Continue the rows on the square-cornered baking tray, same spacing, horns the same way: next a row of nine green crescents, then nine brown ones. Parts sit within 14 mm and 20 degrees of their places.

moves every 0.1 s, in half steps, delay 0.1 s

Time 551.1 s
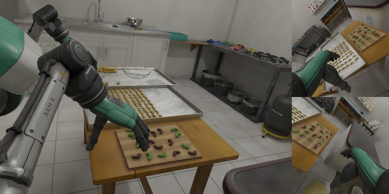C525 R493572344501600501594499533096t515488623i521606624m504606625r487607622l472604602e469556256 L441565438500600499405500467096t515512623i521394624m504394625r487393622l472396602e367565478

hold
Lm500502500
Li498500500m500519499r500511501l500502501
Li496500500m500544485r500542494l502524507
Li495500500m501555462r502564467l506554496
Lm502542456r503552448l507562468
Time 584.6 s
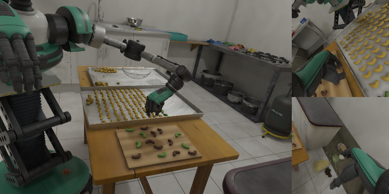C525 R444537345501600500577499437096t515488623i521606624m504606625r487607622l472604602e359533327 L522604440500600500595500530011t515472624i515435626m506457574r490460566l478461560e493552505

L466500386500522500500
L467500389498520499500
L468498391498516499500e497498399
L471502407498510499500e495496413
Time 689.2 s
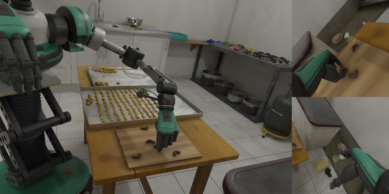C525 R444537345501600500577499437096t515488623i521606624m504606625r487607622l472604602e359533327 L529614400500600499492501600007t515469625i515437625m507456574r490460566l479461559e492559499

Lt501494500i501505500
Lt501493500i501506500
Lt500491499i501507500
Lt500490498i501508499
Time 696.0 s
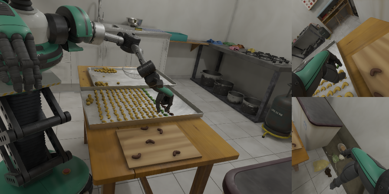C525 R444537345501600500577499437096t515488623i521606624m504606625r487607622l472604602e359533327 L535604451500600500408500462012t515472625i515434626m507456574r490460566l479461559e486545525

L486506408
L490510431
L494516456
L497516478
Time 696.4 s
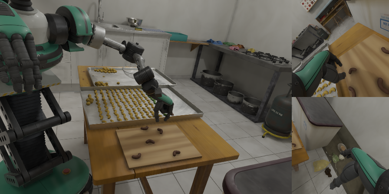C525 R444537345501600500577499437096t515488623i521606624m504606625r487607622l472604602e359533327 L532605434500600500407500462012t515472625i515434626m507456574r490460566l479461559e491555509

L498510493
L500504500
hold
hold
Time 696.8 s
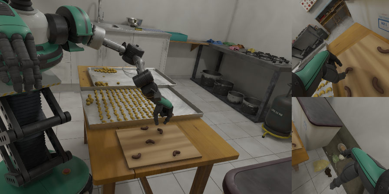C525 R444537345501600500577499437096t515488623i521606624m504606625r487607622l472604602e359533327 L532607432500600500407500462012t515472625i515434626m507456574r490460566l479461559e492556506

hold
L503516491
L506530483
L503536484
L500528494t500496500i500504500
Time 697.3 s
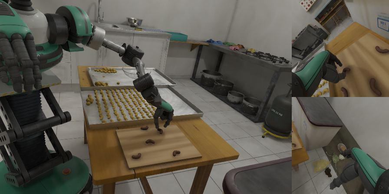C525 R444537345501600500577499437096t515488623i521606624m504606625r487607622l472604602e359533327 L533611430500600500407500463012t515472625i515434626m507456574r490460566l479461559e492558504

L499522502t500493500i500506500
L499516502i500506500
L500510500t500494500i501507500
Lt501493499i501507499
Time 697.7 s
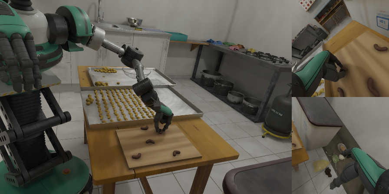C525 R444537345501600500577499437096t515488623i521606624m504606625r487607622l472604602e359533327 L533614430500600500407500463005t515468625i515439626m507456574r490460566l479461559e491560503

Lt501493499i501507499
L501512503t501496499i500503499
Lt502491498i501506498m500500499r500500499l500500499
Lt502491497i501507498m500500497r500500497l500500497
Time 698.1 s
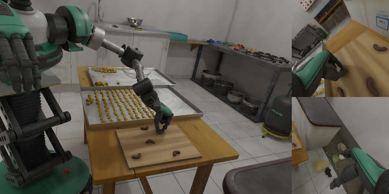C525 R443537345501600500577499437096t515488623i521606624m504606625r487607622l472604602e359533327 L533614429500600499407500463002t514467625i516443626m507456574r490460566l479461559e491560503

L501508503
L501506503m500500497r500500497
L501494503t502491498m500500497r500500497l501499498
L501482503
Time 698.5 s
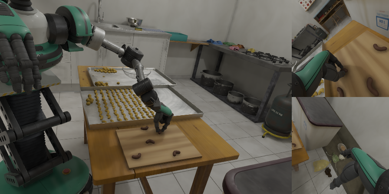C525 R444537345501600500577499437096t515488623i521606624m504606625r487607622l472604602e359533327 L533614429500600500407500463001t514467625i516445626m507456570r490460562l478461556e491560503

L502472501t501491498m500500497r500499498l500499498
L500472500
L499482502
Lm500500499r499499499l500500499
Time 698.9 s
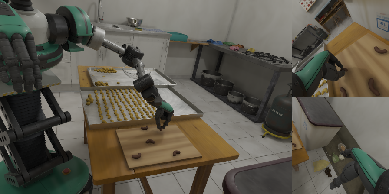C525 R444537345501600500577499437096t515488623i521606624m504606625r487607622l472604602e359533327 L533610430500600500407500463000t514465625i516444626m507456567r491459560l478460554e492559504

hold
hold
L500484513e502484513
L502470530500498500500
L504468561500496500500
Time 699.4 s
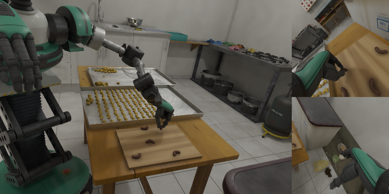C525 R444537345501600500577499437096t515488623i521606624m504606625r487607622l472604602e359533327 L533609430500600500407500463000t514465625i516444626m507456567r490458559l478460554e492557504

L505482589500494500500
L506492608500494500500
L507496613500492500500
L505498612500492500500
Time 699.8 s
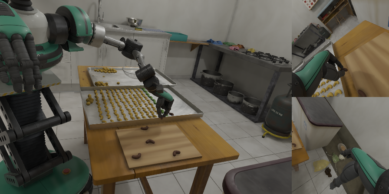C525 R444537345501600500577499437096t515488623i521606624m504606625r487607622l472604602e359533327 L534605446500600500409500459000t514465625i516444626m507456567r490458559l478460553e488550518

L506498610500492500500
L506498610500494500500
L508498611502494501500
L505500612501492503500
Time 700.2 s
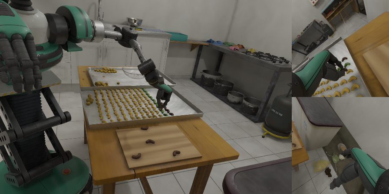C525 R444537345501600500577499437096t515488623i521606624m504606625r487607622l472604602e359533327 L535604469501600500411501455000t514465625i516444626m507456567r490458559l478460553e480538534

L505500612499492502500
L505498612500494500500e447436536
L506500610500494500500e446444532
L505506606
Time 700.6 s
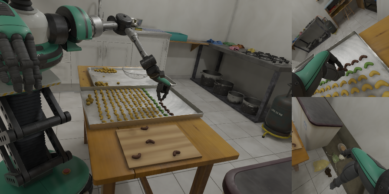C525 R444537345501600500577499437096t515488623i521606624m504606625r487607622l472604602e359533327 L536605491500600500413500450000t514465625i516444626m507456567r490458559l478460553e469523544

L504518597502498501500
L502534566502500501500
L500548536
L500546513
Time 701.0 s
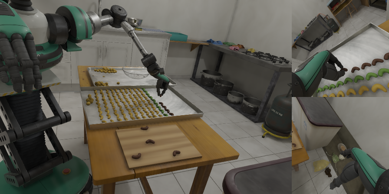C525 R444537345501600500577499437096t515488623i521606624m504606625r487607622l472604602e359533327 L537608510500600500414500449000t514465625i516444626m507456567r490458559l478460553e462516547

L499534502t501495498i501505498
L500520500t500498500i500502500
L500510500t500501500i500499500
Lt500501500i500499500
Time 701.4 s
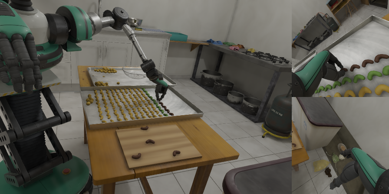C525 R444537345501600500577499437096t515488623i521606624m504606625r487607622l472604602e359533327 L537616511500600500414500448000t514465625i516444626m507456567r490458559l478460553e465518546

L502500501t500502500i500498500
Lt500502500i499497500
Lt500505500i499493500m500500501r500500501l500500501
Li499494499m500500502r500500502l500500502
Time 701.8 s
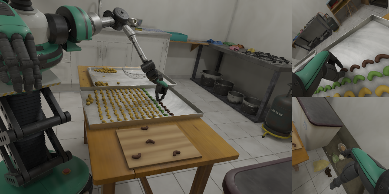C525 R444537345501600500577499437096t515488623i521606624m504606625r487607622l472604602e359533327 L537616512500600500414500448003t514467625i516442626m507456567r490458559l478460553e465519546

Lt501502499m500499504
Li500499500r500500502l500500502
L500486500t501501500i500498500m500500502r500500502
L500462500t500501500m499500502r500500502l500500502
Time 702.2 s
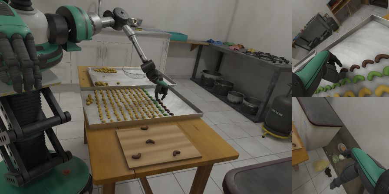C525 R444537345501600500577499437096t515488623i521606624m504606625r487607622l472604602e359533327 L537616512500600500414500448010t515471624i515436625m507455570r490458561l478460556e465519546

L497444480500508500500r500500502
L488442443500520500500m500500502r500500502
L481458409500532500500l501500501
L477478392500538500500
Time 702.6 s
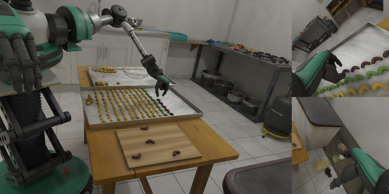C525 R444537345501600500577499437096t515488623i521606624m504606625r487607622l472604602e359533327 L536607507500600500411500454011t515472624i515435625m506455572r490458564l478460557e462515547

L477496386499540502500m500501501r500501501
L475502383499542502500l500501501
L475500383500542500500r500501501
L475498383498542499500m500500501
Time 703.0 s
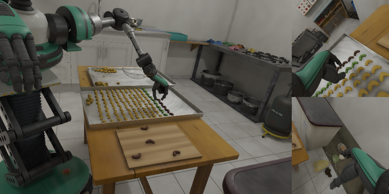C525 R444537345501600500577499437096t515488623i521606624m504606625r487607622l472604602e359533327 L532604484500600501402500480011t515471624i515435625m507456573r490459565l478460558e467520545

L475500383498542499500l501500501
L475500385498542499500l501500501
L475500385500542500500
L475498385500540500500
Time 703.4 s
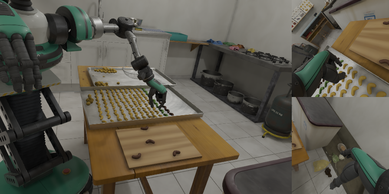C525 R444537345501600500577499437096t515488623i521606624m504606625r487607622l472604602e359533327 L528604464500600500400500506011t515471624i515435625m507456574r490460566l478461559e475530540

L475500383497540501500
L475500383497542501500e537560443
L475500385500542500500e537554437
L475498385500542500500e535550430
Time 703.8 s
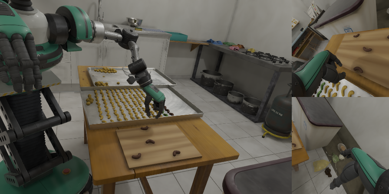C525 R444537345501600500577499437096t515488623i521606624m504606625r487607622l472604602e359533327 L523604440500600500406500534011t515471624i515435625m507456574r490460566l479461560e483543530

L475500385498540499500e531548424
L475500383498540499500
L475500385498542499500
L473500389500542500500
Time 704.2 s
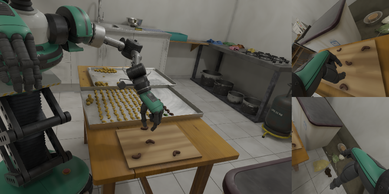C525 R444537345501600500577499437096t515488623i521606624m504606625r487607622l472604602e359533327 L518604414500600500422500563011t515471624i515435625m507456574r490460566l479461560e490553514

L478500399498536499500
L480504412498530499500
L487508436498520499500
L489512458500510500500
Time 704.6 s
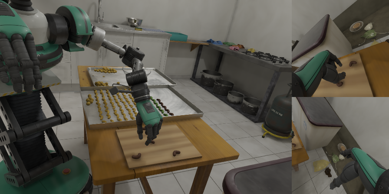C525 R444537345501600500577499437096t515488623i521606624m504606625r487607622l472604602e359533327 L513605393500600500441500581011t515471624i515435625m507456574r490460566l479461560e493559498

L495512477
L497508490
L500504500
hold
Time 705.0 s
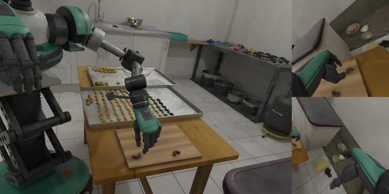C525 R444537345501600500577499437096t515488623i521606624m504606625r487607622l472604602e359533327 L512607387500600501445499583011t515471624i515435625m507456574r490460566l479461560e493561492

hold
hold
L491516495
L482530490
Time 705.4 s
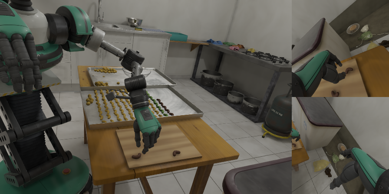C525 R444537345501600500577499437096t515488623i521606624m504606625r487607622l472604602e359533327 L512607387500600500445500583011t515471624i515435625m507456574r490460566l479461560e493561492

L484536492
L492528497t500497500i500503500
L499522502t500495500i500505500e497502501
L500516500e500498500
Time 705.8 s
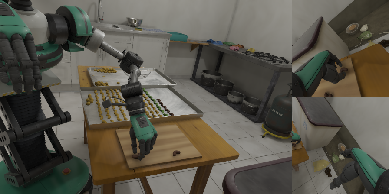C525 R444537345501600500577499437096t515488623i521606624m504606625r487607622l472604602e359533327 L509614385500600501445500583009t515470624i515436625m507456574r490460566l479461560e491564491

L502508501t500496500i500505500
L499510502t500496500i501505500
Lt500496500i501505500
Lt500496500i501506500
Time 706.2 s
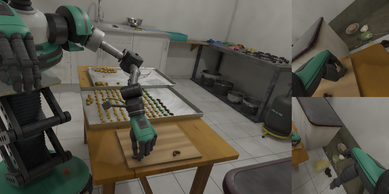C525 R444537345501600500577499437096t515488623i521606624m504606625r487607622l472604602e359533327 L510614385501600499445501583002t515465624i516440626m507456574r490460566l479461560e491563491

Lt500499499i500503499
L499510504t500494498i501507497m500500498r500500498l500500498
L499508504502500501500m500500497r500500497
L499504504i501509498l501500497
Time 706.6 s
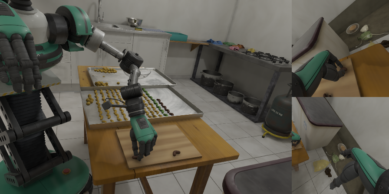C525 R444537345501600500577499437096t515488623i521606624m504606625r487607622l472604602e359533327 L510614385501600499445501583000t515464624i516441626m507456573r490460565l479461559e491564491

L499492504m500500497r500500497
L499480504m500500497r500500497l501500498
L499472502t501495499m500500497l500500498
L500474500i501505498m500500497r500499498
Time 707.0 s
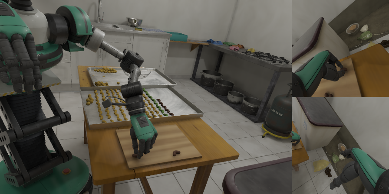C525 R444537345501600500577499437096t515488623i521606624m504606625r487607622l472604602e359533327 L510612385500600500444500583000t515464624i516443626m507456570r490460561l479461556e492563491

L500484500i501504498l500499499
L500492500
Lt501495499
Lm500500501
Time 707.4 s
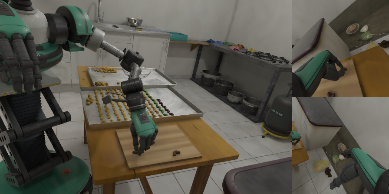C525 R444537345501600500577499437096t515488623i521606624m504606625r487607622l472604602e359533327 L509609385500600500445500583000t515464624i516443626m507456567r490459560l479460555e492562491

hold
L501490509500496500500
L505476523500492500500
L510468550500484500500
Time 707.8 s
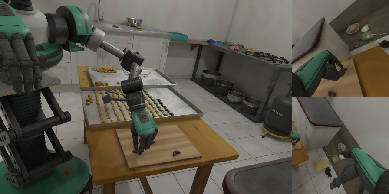C525 R444537345501600500577499437096t515488623i521606624m504606625r487607622l472604602e359533327 L510608386500600500443500582000t516464625i516443625m507456568r490459560l479460555e492562491

L516476582500474500500
L520488607500466500500
L521496615500464500500
L520498617500464500500e481456595
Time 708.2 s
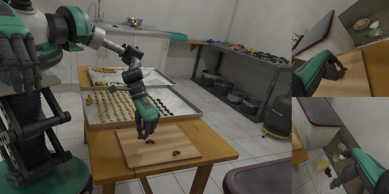C525 R444537345501600500577499437096t515488623i521606624m504606625r487607622l472604602e359533327 L512604400501600500431501572000t516464625i516443625m507456568r490459560l479460555e491558504

L520500617501462503500t500495498i500505499
L522500618501462503500t500494498i500506499m500500499
L522500618502462501500
L522500618500462500500i501507498r500499499l500500499
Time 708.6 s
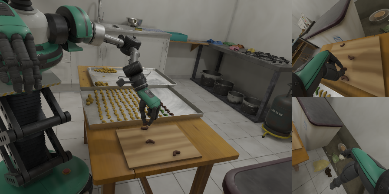C525 R444537345501600500577499437096t515488623i521606624m504606625r487607622l472604602e359533327 L517604427500600499413500549000t515463624i516443626m507456568r490459560l479460555e487549522

L520500617500462500500m500500499
L520500617502464501500i501505498
L520500617502464501500t501495499
L520500617502464501500m500500501r500501501l501500501
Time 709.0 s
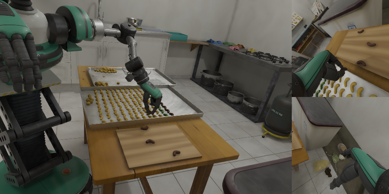C525 R444537345501600500577499437096t515488623i521606624m504606625r487607622l472604602e359533327 L521604451501600500403501525000t515463624i516443626m507456567r490458559l478460554e478536536

L522500618502462501500
L522500618502462501500
L521498615500462500500e453448526
L521498615500464500500e452456523
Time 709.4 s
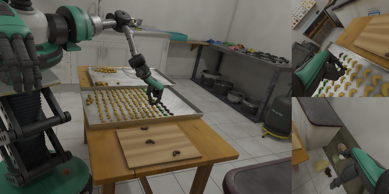C525 R444537345501600500577499437096t515488623i521606624m504606625r487607622l472604602e359533327 L525604474500600500400500499000t516464625i516443626m507456568r490459560l479460555e469521544

L520498617500464500500
L520500617502464501500
L521500615502462501500
L521504615502470501500
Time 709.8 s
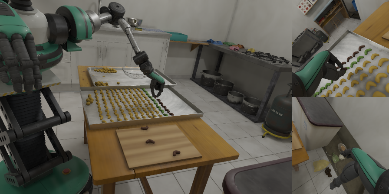C525 R444537345501600500577499437096t515488623i521606624m504606625r487607622l472604602e359533327 L529604498500600500404500473000t516464625i516443626m507456568r490459560l479460555e459512548

L520510613502482501500
L514522592
L509542558
L505550529500500500500
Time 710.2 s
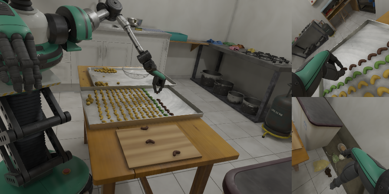C525 R444537345501600500577499437096t515488623i521606624m504606625r487607622l472604602e359533327 L532607518500600500407500462000t516463625i516443626m507456568r490459560l479460555e455508548

L501544509
L499530502t500498499i500502499
L498516499t500499500i500501500
L500506500t500501500i500499500
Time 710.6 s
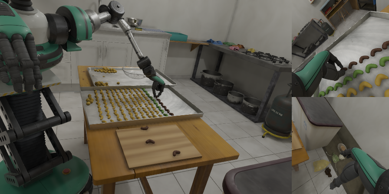C525 R444537345501600500577499437096t515488623i521606624m504606625r487607622l472604602e359533327 L533616520500600500407500462000t516464625i516443626m507456568r490459560l479460555e458511548

Lt500502500i500498500
L502500501t500502500i500498500
Lt500503500i499497500
Lt500505500i499496500m500500502r500500502l500500502
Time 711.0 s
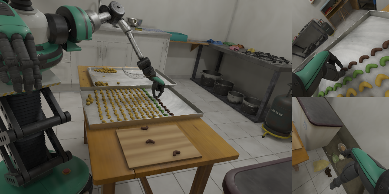C525 R444537345501600500577499437096t515488623i521606624m504606625r487607622l472604602e359533327 L533616521500600500407500462003t515466625i516441626m507456568r490459560l479460555e458512548

Lt500504500m500501504l500501503
Ll500501504
L500496500m499501503r500500502
L501476498t500502500i500497500m499500502
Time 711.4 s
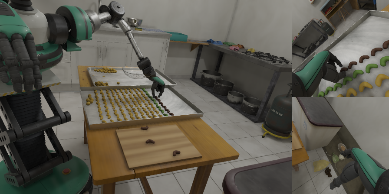C525 R444537345501600500577499437096t515488623i521606624m504606625r487607622l472604602e359533327 L533616521500600500407500462008t515470625i515437626m507457572r490459562l479461558e458512548

L500454494500502500500m500500502r500500502l500500501
L504442465500512500500r500500502
L507446432500522500500m500500501
L510464404500530500500
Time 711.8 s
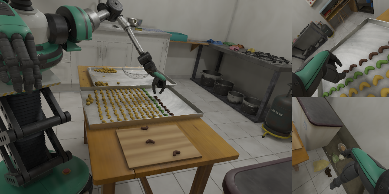C525 R444537345501600500577499437096t515488623i521606624m504606625r487607622l472604602e359533327 L534607516500600500406500467011t515472625i515435626m507457574r490459565l478461559e455508548

L513486390500534500500r500501501
L513498384500538500500
L513500384500538500500
L513500386498538499500
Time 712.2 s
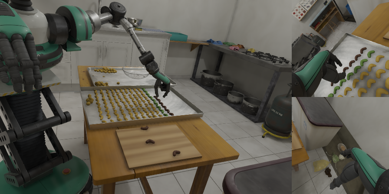C525 R444537345501600500577499437096t515488623i521606624m504606625r487607622l472604602e359533327 L536604494500600501400500491011t515472625i515435626m506457574r490460566l479461559e461512547

L511500385498538499500
L511500385498536499500
L511500385500536500500
L513500386500536500500
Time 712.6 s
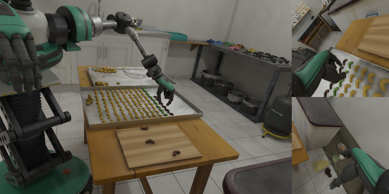C525 R444537345501600500577499437096t515488623i521606624m504606625r487607622l472604602e359533327 L539604471500600500401500517011t515472625i515435626m506457574r490460566l479461559e470523543

L513500386498538499500
L513500386498538499500
L513500386498538499500
L511500385500536500500e541566432
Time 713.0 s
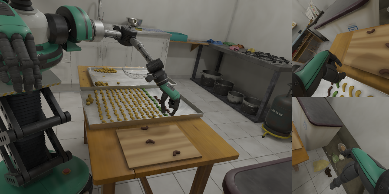C525 R444537345501600500577499437096t515488623i521606624m504606625r487607622l472604602e359533327 L541604451500600500408500540011t515472625i515435626m506457574r490460566l479461559e480538534

L511498385500536500500e540556423
L511498383500538500500e536548417
L511500385498538499500
L511500389499532497500
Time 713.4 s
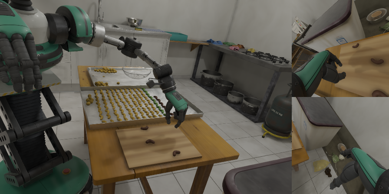C525 R444537345501600500577499437096t515488623i521606624m504606625r487607622l472604602e359533327 L544604427499600501422499562011t515472625i515435626m506457574r490460566l479461559e488550519

L511502396499526497500
L509504408
L508506424500506500500
L505508449
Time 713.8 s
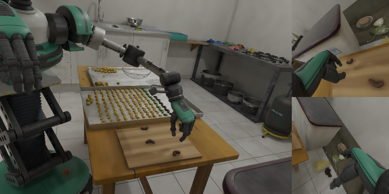C525 R444537345501600500577499437096t515488623i521606624m504606625r487607622l472604602e359533327 L546605404500600500435500576011t515472625i515435626m506457574r490460566l479461559e493557500

L502510469
L500510487
L501506496
hold
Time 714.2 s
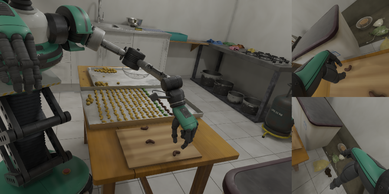C525 R444537345501600500577499437096t515488623i521606624m504606625r487607622l472604602e359533327 L547606398500600500435499576011t515472625i515435626m506457574r490460566l479461559e493559492

hold
hold
L491514495
L483530488
L484536490
